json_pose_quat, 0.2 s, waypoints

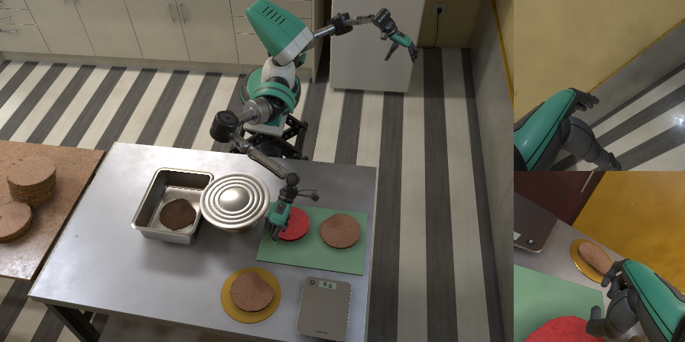R 177 -744 86, -8 -22 -97, -30 -92 23, 21, tips 17 22 107, 17 72 108, 7 44 74, -10 40 66, -21 39 60. L 572 167 248, 0 0 -100, -100 0 0, 96, tips 15 12 123, 21 -106 124, 4 -106 125, -13 -107 122, -28 -104 102. Base. Camera 437 -1683 1566, -21 63 -75, 97 21 -9
{"right": {"position": [0.177, -0.744, 0.086], "rotation": [0.114, 0.981, -0.158, -0.020], "gripper": 0.021, "thumb": [0.017, 0.022, 0.107], "index": [0.017, 0.072, 0.108], "middle": [0.007, 0.044, 0.074], "ring": [-0.010, 0.040, 0.066], "little": [-0.021, 0.039, 0.060]}, "left": {"position": [0.572, 0.167, 0.248], "rotation": [0.000, 0.707, -0.707, -0.001], "gripper": 0.096, "thumb": [0.015, 0.012, 0.123], "index": [0.021, -0.106, 0.124], "middle": [0.004, -0.106, 0.125], "ring": [-0.013, -0.107, 0.122], "little": [-0.028, -0.104, 0.102]}, "base": [0.000, 0.000, 0.000]}

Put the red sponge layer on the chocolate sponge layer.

{"right": {"position": [0.194, -0.692, 0.084], "rotation": [0.110, 0.984, -0.141, -0.018], "index": [0.017, 0.073, 0.107]}, "left": {"rotation": [0.000, 0.708, -0.707, 0.000]}}
